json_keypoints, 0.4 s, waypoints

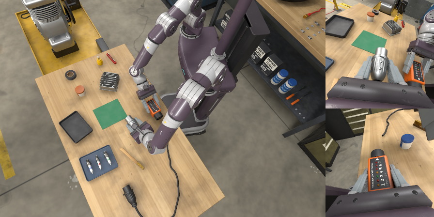R 347 229 29, -30 76 -57, 93 38 1, 56. L 469 326 88, 39 -72 -57, -85 -52 9, 44. Base. Camera 465 681 1060, -15 -39 -91, -98 18 9
{"right": {"points": [384.0, 137.5, 98.1, 312.3, 214.5, 29.1, 382.7, 243.1, 29.6]}, "left": {"points": [422.3, 412.7, 156.5, 441.6, 309.3, 90.4, 495.9, 342.8, 84.8]}, "base": [0.0, 0.0, 0.000]}

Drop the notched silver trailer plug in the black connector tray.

{"right": {"points": [418.4, 155.5, 99.1, 331.3, 211.7, 30.2, 382.6, 253.2, 30.9]}, "left": {"points": [509.3, 377.2, 155.7, 558.7, 287.1, 88.1, 595.2, 326.7, 83.6]}, "base": [0.1, -0.1, 0.000]}
